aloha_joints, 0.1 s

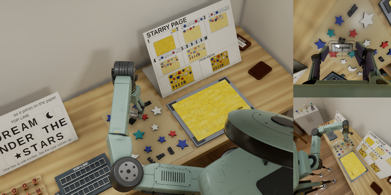R joints -70 104 76 99 73 101 14, 693 151 930, 0 -1 -100, -73 -68 1, 75. Torso joints 585. Base. Camera -101 448 2147, 54 -25 -80, -48 -88 -5
[-1.214, 1.816, 1.334, 1.725, 1.278, 1.760, 0.252, 0.63, 0.585, 0.000, 0.000, 0.000]

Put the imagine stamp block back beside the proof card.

[-1.164, 1.801, 1.368, 1.559, 1.338, 1.769, 0.466, 0.55, 0.585, 0.000, 0.000, 0.000]
